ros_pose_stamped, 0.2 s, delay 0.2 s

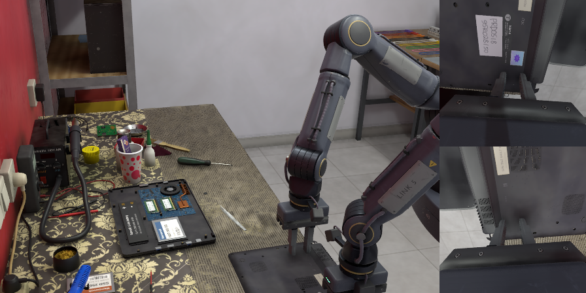R 479 -120 18, 0 0 -100, 100 3 0, 26. L 471 128 19, 0 0 -100, -100 -4 0, 26. Base. Camera 906 850 747, -21 -89 -41, -97 23 1
right_pose: {position: {x: 0.4794, y: -0.1200, z: 0.0181}, orientation: {x: 0.695, y: 0.719, z: 0.002, w: 0.000}}
right_gripper: {position: 0.0263}
left_pose: {position: {x: 0.4706, y: 0.1277, z: 0.0185}, orientation: {x: -0.720, y: 0.694, z: 0.000, w: 0.000}}
left_gripper: {position: 0.0259}
base: {forward: 0.0000, left: 0.0000, turn_left: 0.000}

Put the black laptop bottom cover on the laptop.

right_pose: {position: {x: 0.4372, y: -0.1200, z: 0.0175}, orientation: {x: 0.705, y: 0.710, z: 0.002, w: 0.000}}
left_pose: {position: {x: 0.4362, y: 0.1287, z: 0.0179}, orientation: {x: -0.711, y: 0.703, z: 0.000, w: 0.000}}
base: {forward: 0.0000, left: 0.0001, turn_left: 0.000}
